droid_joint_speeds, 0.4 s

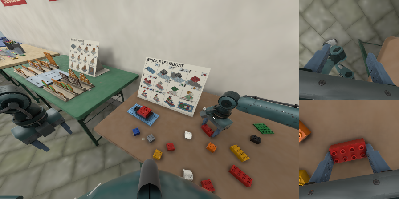R joints 75 66 -90 106 80 -78 111, 424 -322 788, 0 1 -100, 93 36 1, 63. L joints 104 90 -106 129 -91 89 -82, 318 366 882, 0 0 -100, 85 -52 0, 73. Torso joints 322. Base. Head 0 40. Camera 114 0 1259, 77 0 -64, 0 -100 0

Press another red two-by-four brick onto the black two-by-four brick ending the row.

[0.21, -0.37, -0.04, 0.00, 0.08, -0.16, -0.21, 0.52, 0.01, 0.00, 0.01, 0.00, 0.01, 0.01, 0.00, 0.34, -0.004, 0.000, 0.000, 0.000, 0.00, 0.00]
